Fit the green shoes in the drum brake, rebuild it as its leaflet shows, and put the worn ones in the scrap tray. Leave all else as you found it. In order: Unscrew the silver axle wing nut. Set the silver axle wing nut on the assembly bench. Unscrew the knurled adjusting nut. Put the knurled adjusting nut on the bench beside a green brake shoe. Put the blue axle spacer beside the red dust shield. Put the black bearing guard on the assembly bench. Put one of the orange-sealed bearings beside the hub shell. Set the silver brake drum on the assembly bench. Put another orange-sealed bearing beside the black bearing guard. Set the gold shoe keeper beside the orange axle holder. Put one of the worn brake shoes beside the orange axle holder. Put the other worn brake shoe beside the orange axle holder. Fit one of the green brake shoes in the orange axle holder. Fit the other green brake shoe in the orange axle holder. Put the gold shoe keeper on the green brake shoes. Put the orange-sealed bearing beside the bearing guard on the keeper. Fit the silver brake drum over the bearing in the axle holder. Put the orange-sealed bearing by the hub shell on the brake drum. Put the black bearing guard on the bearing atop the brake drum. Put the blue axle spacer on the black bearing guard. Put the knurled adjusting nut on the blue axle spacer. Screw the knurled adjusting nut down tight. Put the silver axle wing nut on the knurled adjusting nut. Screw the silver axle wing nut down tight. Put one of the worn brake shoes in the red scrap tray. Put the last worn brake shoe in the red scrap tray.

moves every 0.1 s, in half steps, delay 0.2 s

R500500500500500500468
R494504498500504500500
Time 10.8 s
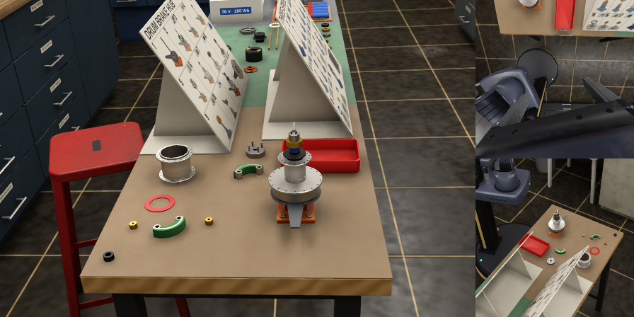C529 R587554480500600499478501598110e624492403

R483508494500512500500
R465518490500524500500
R446528485500538500500
R427540478500554500500
R412548472499564502500
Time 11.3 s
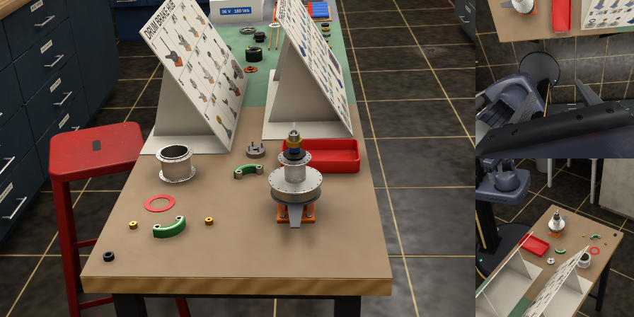C529 R580558478501600499496501600078e623492405

R402552471499570502500
R400552470499572502500
R398552469499572502500
R401552468501572503500
R400552470501572503500
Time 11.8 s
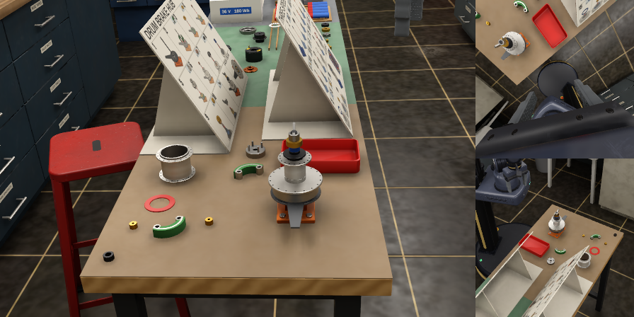C529 R554572470501600499558500582078e616491416

R400552470499572502500
R400552470499572502500
R400552470499572504500
R410548472499566504500
R422542476499558502500
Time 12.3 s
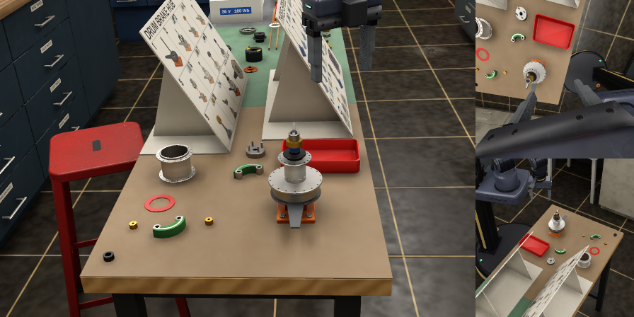C529 R527587461501600500596499526078e596495424

R440530483501542503500
R464518489501526503500
R483508494499514502500
hold
hold
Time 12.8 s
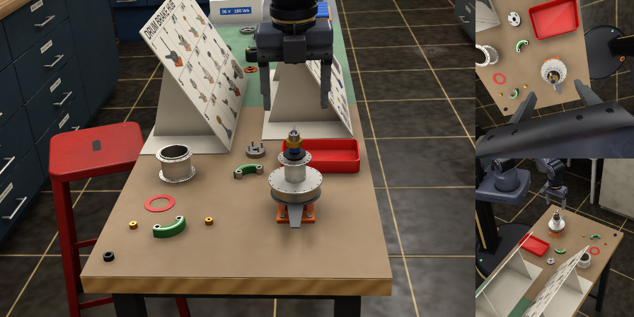C529 R513594456500600500600500491078e584499427

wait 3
R502498501
hold
hold
R502500501500500500460
R502508501500500500460
R499520502500500500460
R499536502500502500464
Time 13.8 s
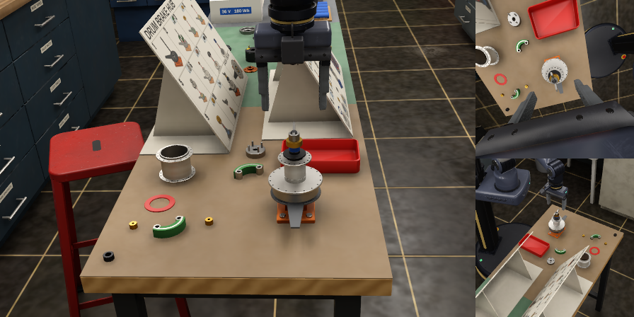C529 R513595457500600500600500491071e584500427

R499550502
R500544500
R500534500
R503520499
R503510499500500500470
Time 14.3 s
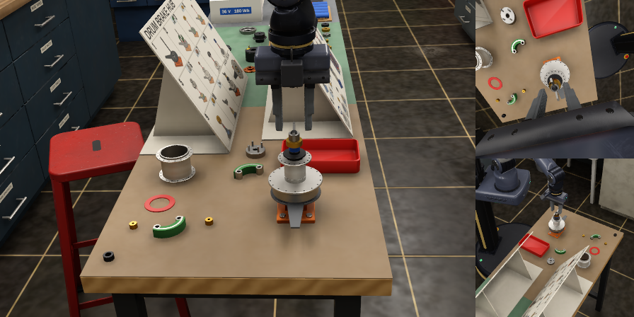C529 R513605457500600500600500490030e580502429

hold
R500500500
hold
R500500500500492500500
R500500500500452500500
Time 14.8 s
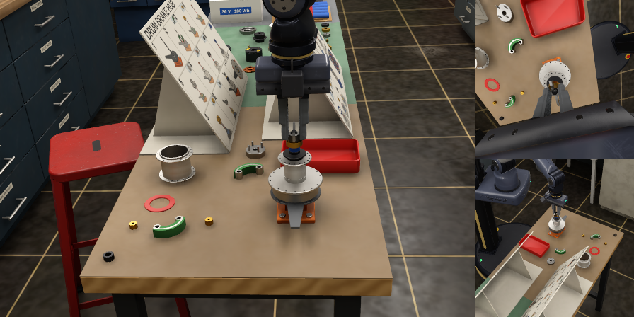C529 R513607457500600500600500490017e579502429

R500500500502412501500
R500500500502392501500
R500500500500390500500
R500498500500388500500
R500498500500388500500
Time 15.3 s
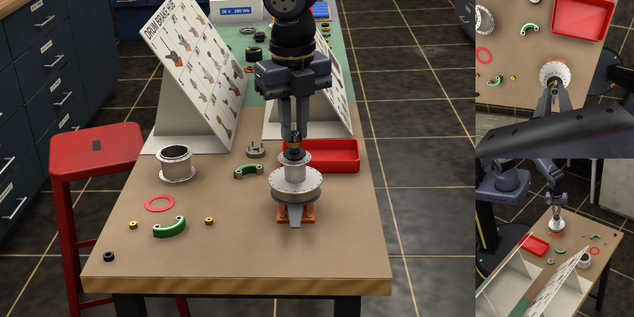C529 R513607457500600500590500543016e579502429

R500498500500390500500
R500498500502390501500
R500498500503390499500
R500498500503390499500
R500498500502392501500
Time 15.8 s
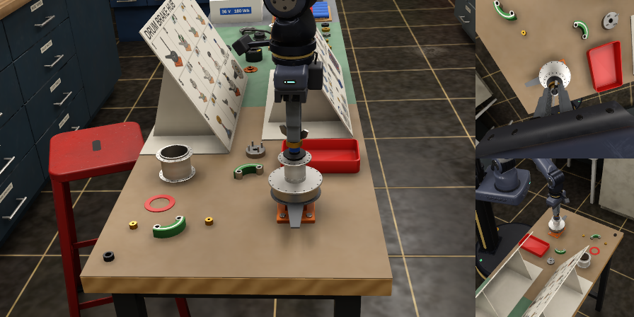C529 R513607457500600500507500600016e579502429

R500498500502390501500
R500498500502390501500
R500498500502388501500
R500498500502390501500
R500498500502390501500
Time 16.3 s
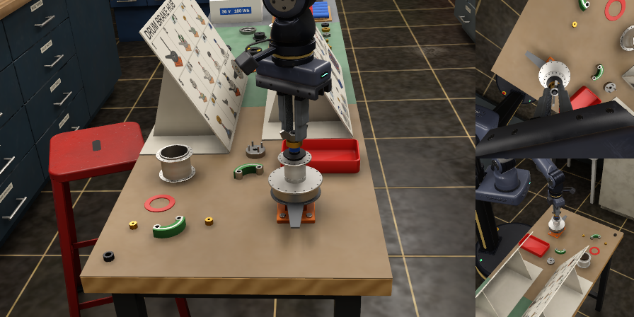C529 R513607457500600500412500547016e579502429

R500498500502392501500
R500498500502390501500
R500498500502390501500
R500498500502396501500
R500498500502436501500
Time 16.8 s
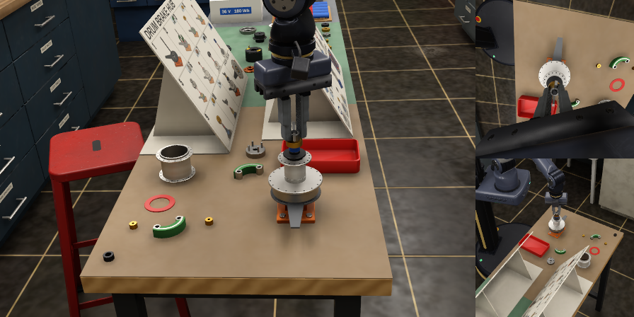C529 R513607457500600500410500456016e579502429

hold
hold
R502498501500500500500
hold
hold
R500498500500500500540
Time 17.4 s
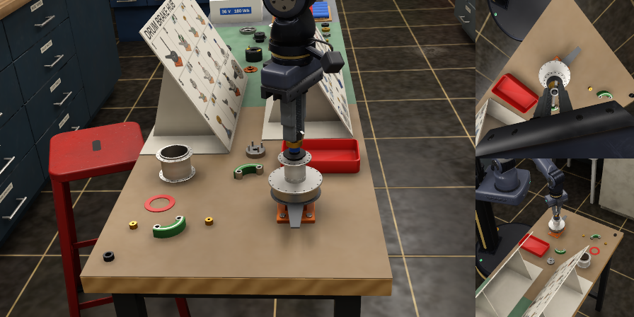C529 R513607457500600500442500419016e579502429

R500498500500500500540
R503500499500500500537
hold
hold
hold
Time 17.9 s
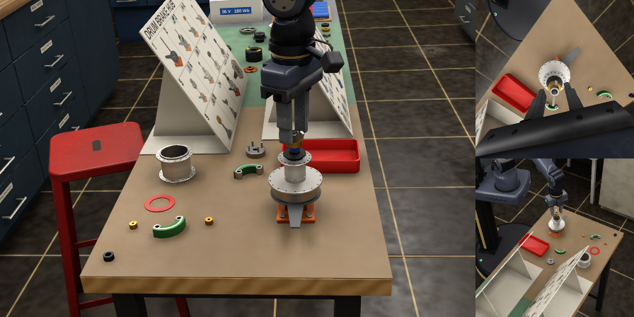C529 R513607457500600500442500419047e579502429

hold
hold
R500498500500508500500
R500498500500550500500
R502500501500594500500
R502500501500612500500
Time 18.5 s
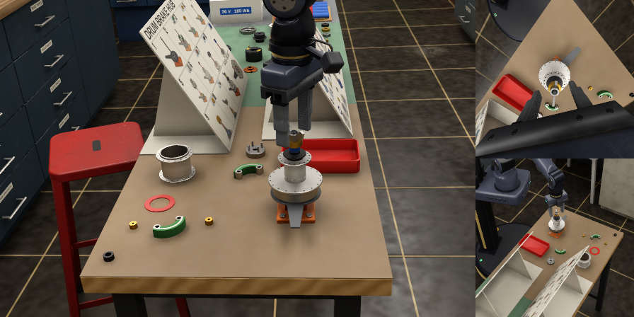C529 R513607457500600500436500423057e579502429

R502500501499616502500
R501498498499618502500
R501498498498618499500
R500498500498616499500
R502500501499616502500
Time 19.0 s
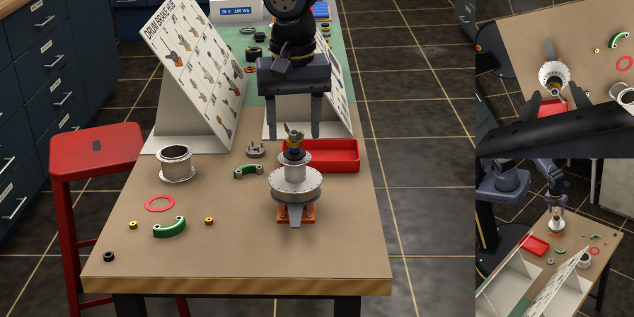C529 R513607457500600500402500521057e579502429

R502500501499616502500
R502500501500618500500
R500498500498618499500
R501498498497618501500
R502500501499618502500
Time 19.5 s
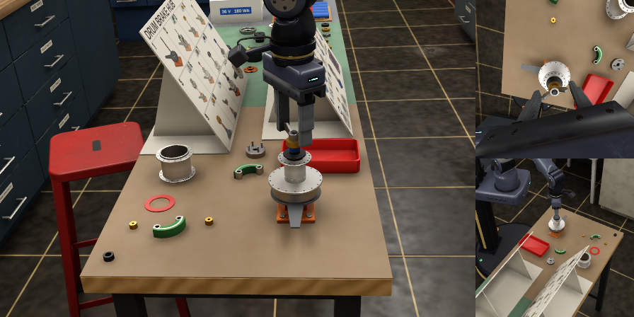C529 R513607457500600500475500597057e579502429

R502500501500616500500
R500498500498618499500
R500498500499616502500
R502500501499618502500
R503500499497616501500
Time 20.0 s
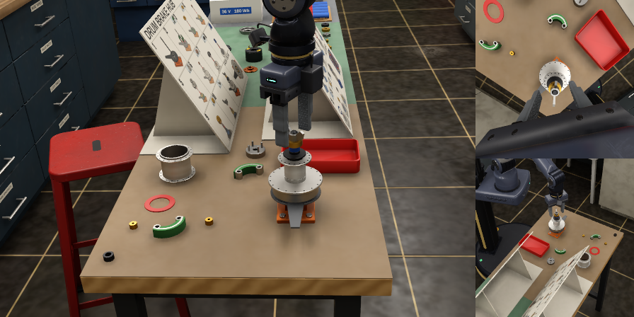C529 R513607457500600500577500563057e579502429

R502500501498618499500
R502498501500616500500
R501498498499618502500
R501500498499616502500
R502500501500618500500
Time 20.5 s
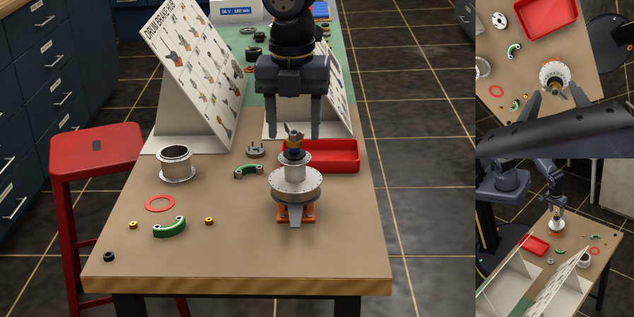C529 R513607457500600500591500458057e579502429

R502498501500618500500
R500498500499616502500
R500500500499610502460
R502500501500566500460
R502498501500524500460
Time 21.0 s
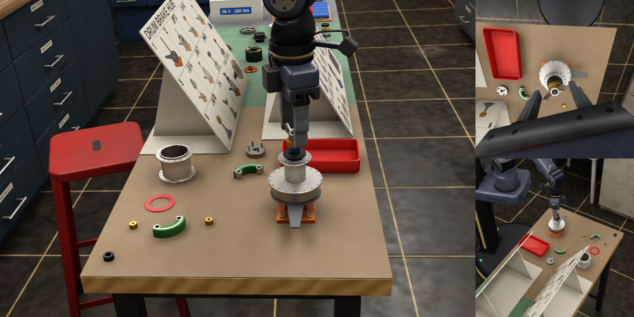C529 R513607457500600500502500400057e579502429

R501498498500504500460
R501500498500500500463
hold
hold
hold
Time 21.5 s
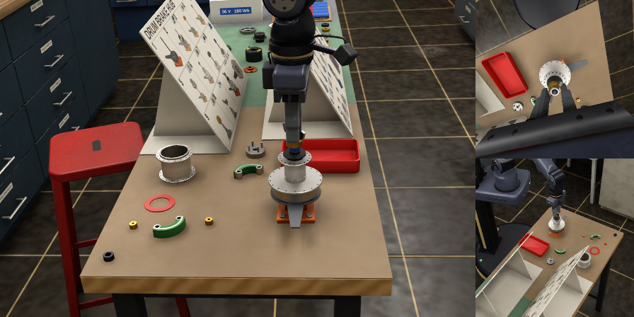C529 R513607457500600500482500402017e579502429

R502500501500490500500
R502500501500450500500
R502500501500406500500
R502500501500386500500
R502500501503384499500
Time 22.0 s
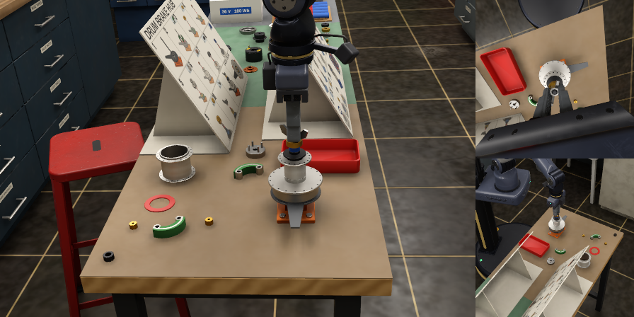C529 R513607457500600500509500400016e579502429

R502500501503382499500
R502500501500384500500
R502500501500382500500
R502500501503382499500
R500500500503384499500
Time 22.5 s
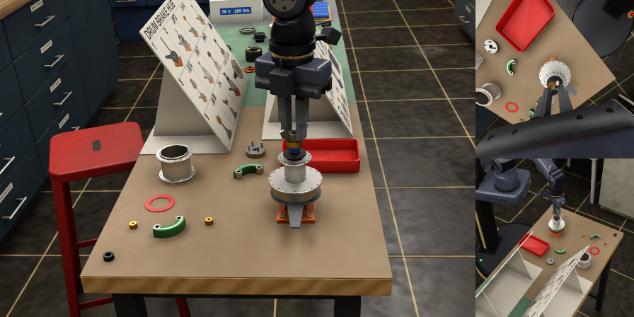C529 R513607457500600500593500464016e579502429

R500500500500382500500
R500500500500382500500
R500500500500382500500
R500500500500384500500
R500500500502382501500
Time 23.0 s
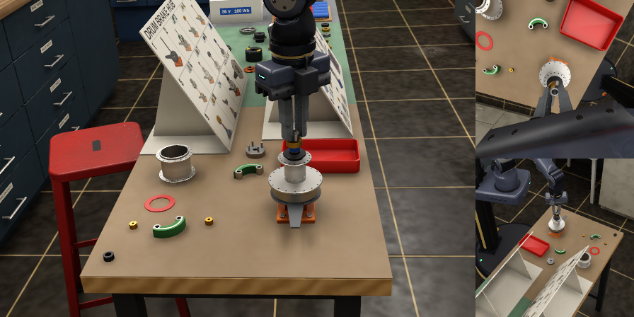C529 R513607457500600500573500569016e579502429

R500500500502380501500
R500500500503380499500
R500500500503382499500
R500500500502384501500
R500500500502382501500
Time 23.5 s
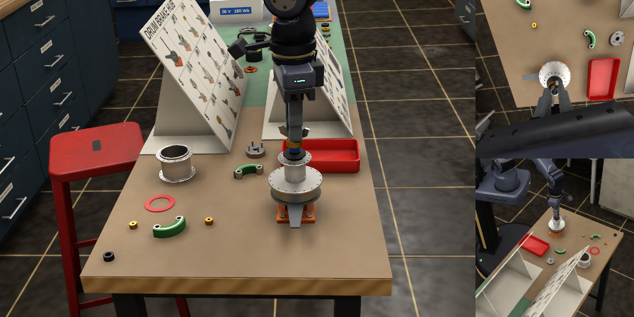C529 R513607457500600500470500595016e579502429

R500500500502384501500
R500500500502384501500
R500500500502384501500
R500500500503380499500
R500500500503382499500
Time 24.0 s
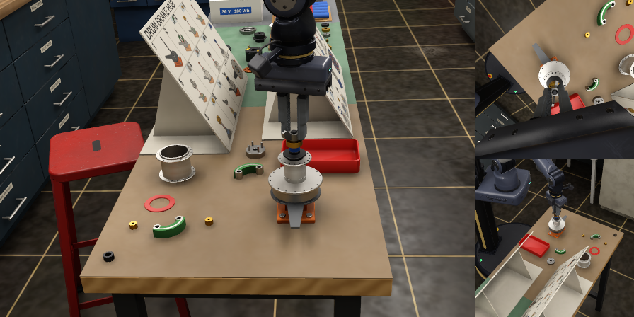C529 R513607457500600500401500514016e579502429

R500500500500382500500
R500500500500392500500
R500500500500432500500
hold
hold
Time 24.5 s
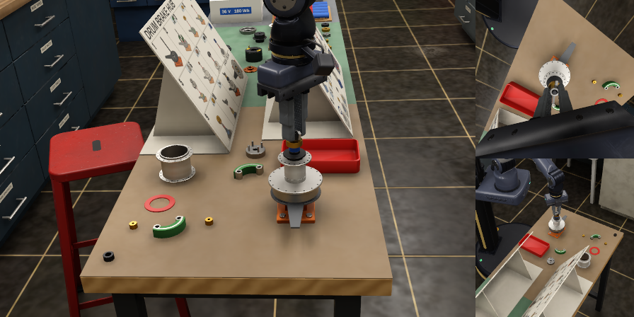C529 R513607457500600500439500421016e579502429

R500500500500500500500
R500500500500500500540
R500500500500500500540
R500500500500500500540
R502500501500500500532
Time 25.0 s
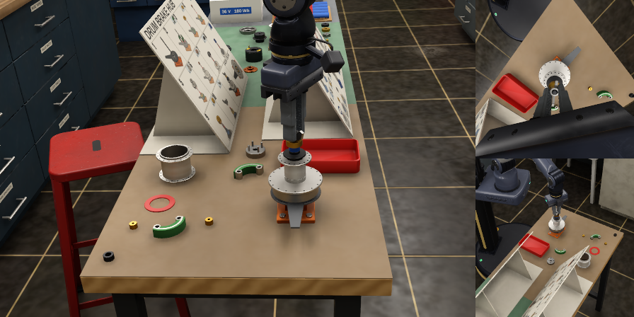C529 R513607457500600500442500419025e579502429

hold
hold
hold
hold
R503500499500508500500
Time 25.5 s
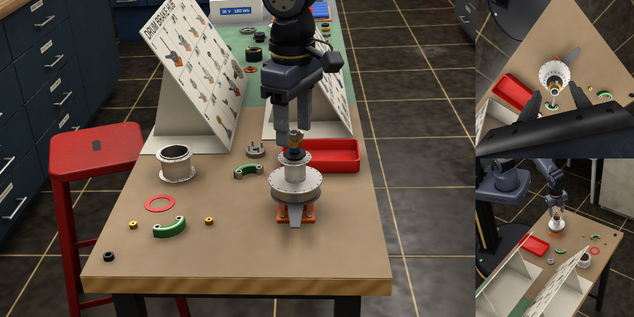C529 R513607457500600500442500419057e579502429

R501500498500548500500
R500498500500592500500
R502498501499610502500
R502500501499616502500
R500500500500618500500
R500498500498616499500
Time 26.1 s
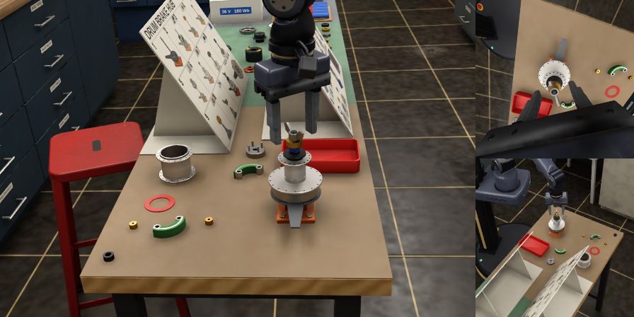C529 R513607457500600500403500475057e579502429

R503498499497616501500
R502500501499614502500
R500500500500614500500
R500500500498614499500
R502498501498616499500
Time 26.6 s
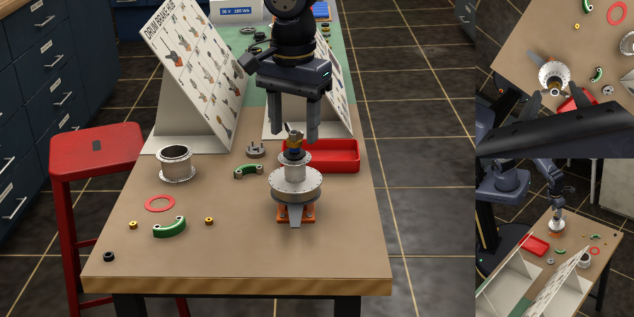C529 R513607457500600500434500575057e579502429

R503498499500614500500
R501500498499616502500
R500500500499618502500
R502498501500614500500
R502498501500616500500
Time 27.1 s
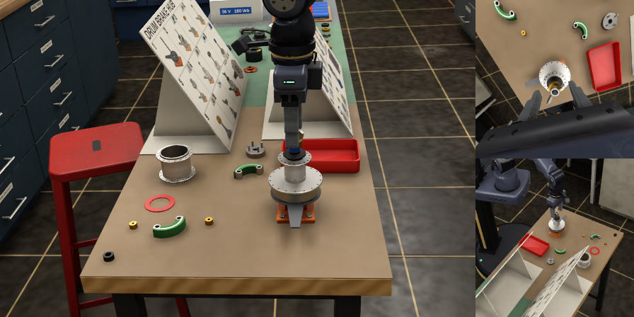C529 R513607457500600500538500593057e579502429

R502500501499616502500
R502500501497608501460
R501498498497566501460
R500498500500524500460
hold
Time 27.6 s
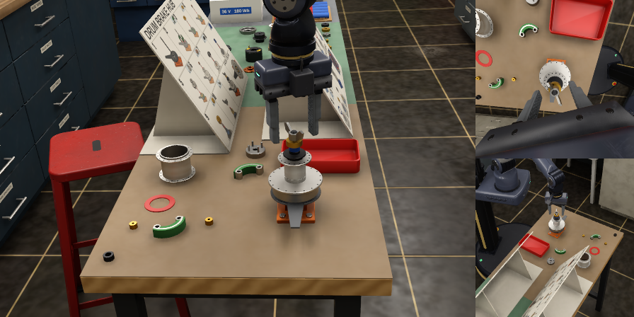C529 R513607457500600500599500515057e579502429

hold
hold
R503500499500500500460
R503500499500500500460
R500500500500500500463
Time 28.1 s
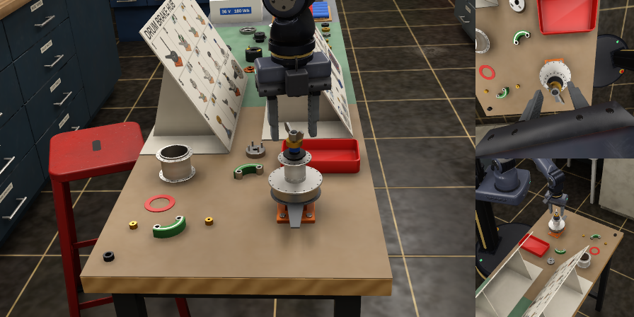C529 R513607457500600500599500511041e579502429

hold
hold
hold
R500498500499492502500
R500498500500450500500
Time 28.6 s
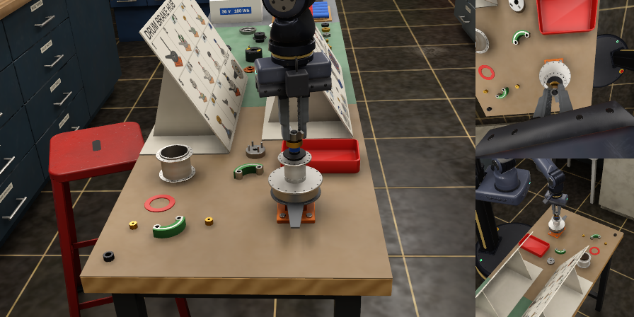C529 R513607457500600500599500511016e579502429

R500498500502406501500
R500498500502390501500
R500498500500386500500
R500498500500384500500
R500498500502384501500
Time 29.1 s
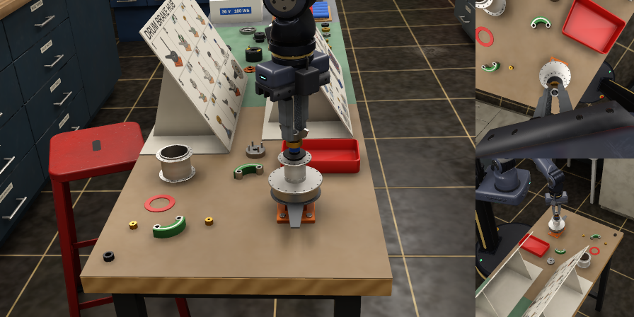C529 R513607457500600500577500564016e579502429

R500498500502386501500
R502498501503386499500
R502500501503382499500
R502500501502382501500
R500500500502386501500
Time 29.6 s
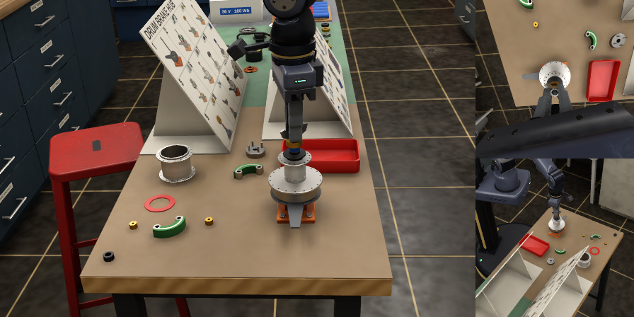C529 R513607457500600499466501594016e579502429

R500500500502384501500
R500500500502386501500
R500500500502384501500
R500500500502384501500
R500500500502382501500
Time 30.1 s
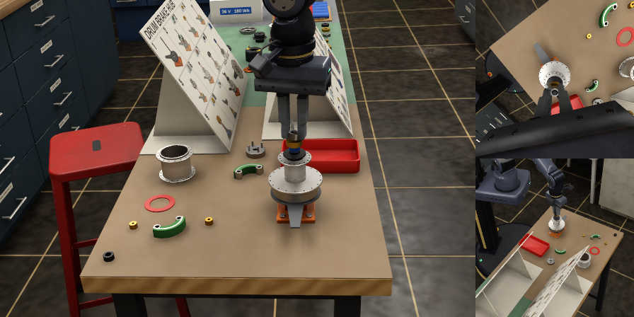C529 R513607457500600499403500523016e579502429

R500500500502384501500
R500500500502394501500
R500500500502434501500
hold
R500500500501496503500
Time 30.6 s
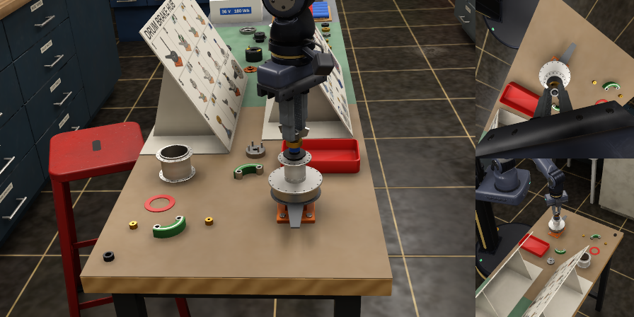C529 R513607457501600500439500421016e579502429

hold
R500500500500500500500
hold
hold
R500500500500500500540
R500500500500500500540
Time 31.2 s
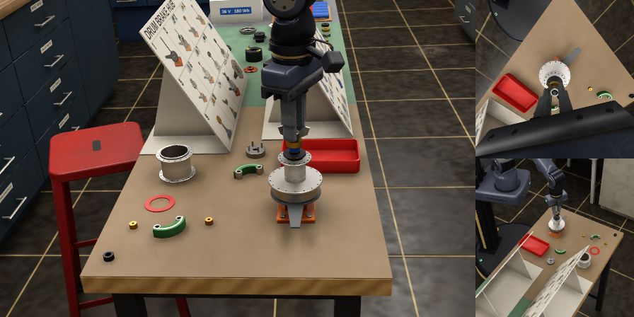C529 R513607457500600500442500418016e579502429

R502500501500500500536
hold
hold
hold
R500498500500508500500
